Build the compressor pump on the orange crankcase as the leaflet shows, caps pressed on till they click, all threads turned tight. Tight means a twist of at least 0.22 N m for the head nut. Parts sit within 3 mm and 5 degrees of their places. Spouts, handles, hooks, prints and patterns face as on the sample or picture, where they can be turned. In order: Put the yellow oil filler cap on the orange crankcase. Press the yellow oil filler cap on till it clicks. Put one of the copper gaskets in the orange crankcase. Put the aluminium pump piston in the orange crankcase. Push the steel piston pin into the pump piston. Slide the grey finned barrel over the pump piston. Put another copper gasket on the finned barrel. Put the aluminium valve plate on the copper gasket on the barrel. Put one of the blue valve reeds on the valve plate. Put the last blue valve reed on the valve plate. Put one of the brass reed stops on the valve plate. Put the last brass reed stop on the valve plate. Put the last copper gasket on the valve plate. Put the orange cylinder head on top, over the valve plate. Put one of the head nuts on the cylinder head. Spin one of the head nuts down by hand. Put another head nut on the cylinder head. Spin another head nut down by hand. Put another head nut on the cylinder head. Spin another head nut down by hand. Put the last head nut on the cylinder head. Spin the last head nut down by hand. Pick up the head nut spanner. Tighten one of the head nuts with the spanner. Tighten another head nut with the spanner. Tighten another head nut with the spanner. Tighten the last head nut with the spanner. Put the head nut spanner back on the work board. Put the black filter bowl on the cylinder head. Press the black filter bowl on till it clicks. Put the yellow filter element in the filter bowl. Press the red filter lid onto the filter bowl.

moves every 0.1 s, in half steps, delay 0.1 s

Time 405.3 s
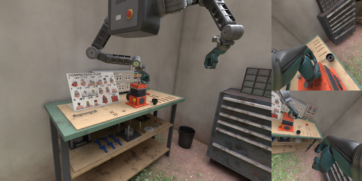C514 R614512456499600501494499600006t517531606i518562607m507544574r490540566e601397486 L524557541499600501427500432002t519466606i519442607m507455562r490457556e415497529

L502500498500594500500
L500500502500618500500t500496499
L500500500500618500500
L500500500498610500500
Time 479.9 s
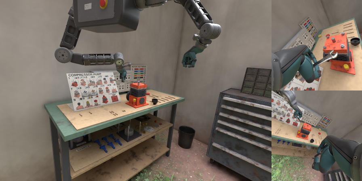C514 R580512455499600500469499595006t517531606i518562607m507544574r490540566e560397480 L477553525501600505492506400002t518466606i519443607m507455562r490457555e385505475

L496502510500448502500e552514495
L494506510500448502500e552514499
L496510510500450500500e554510487
L498522506500456500500e553508479
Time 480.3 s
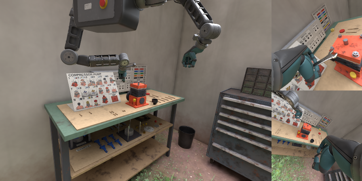C514 R580512455499600500469499595006t517531606i518562607m507544574r490540566e560397480 L476554527499600505528505404002t518466606i519443607m507455562r490457555e396507473

L498532506500464500500e544504485
L498526506500478500500
hold
hold
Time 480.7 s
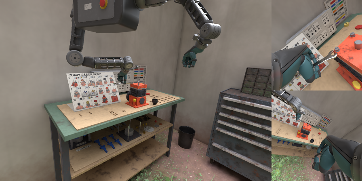C514 R580512455499600500469500595006t517531606i518562607m507544574r490540566e560397480 L476559528498600505552505414002t518466606i519443607m507455562r490457555e404509470

hold
L500498500500500500500
L502498502498498500500
L504500504
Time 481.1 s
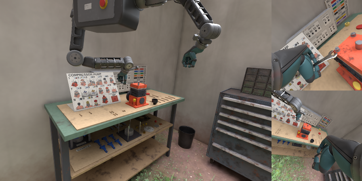C514 R580512455499600500469499595006t517531606i518562607m507544574r490540566e560397480 L475559528498600505552505415002t518466606i519443607m507455562r490457555e405509470

L506500506
L504500506
L506500506
L506500508
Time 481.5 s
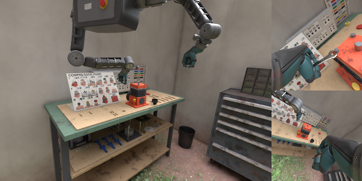C514 R580512455499600500469499595006t517531606i518562607m507544574r490540566e560397480 L476559529498600504553505415002t518466606i519443607m507455562r490457555e406509470

L508500508
L508498508
L508498506
L506498506
